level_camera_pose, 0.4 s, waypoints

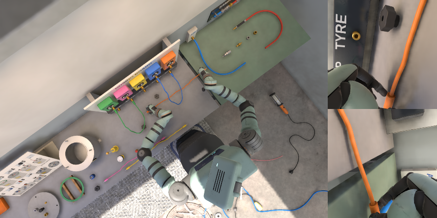R 281 1298 369, 37 83 42, -70 -5 72, 2, tips 12 28 104, 13 48 106, 5 38 52. L -130 1310 64, -48 83 -29, 58 5 -81, 13, tips 12 -21 105, 13 -58 105, 5 -36 62. Base. Camera 1323, -1 100 6, 100 1 0
R570825342537583542430495572002t500500500i500500500m500500500 L467827266452583471558505419013t500500500i500500500m500500500 B500500500

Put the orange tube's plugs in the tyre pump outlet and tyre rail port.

R570825342537583542431495572000t502512496i501489496m500499500 L467828266452583471558505419010t500497500i500502500
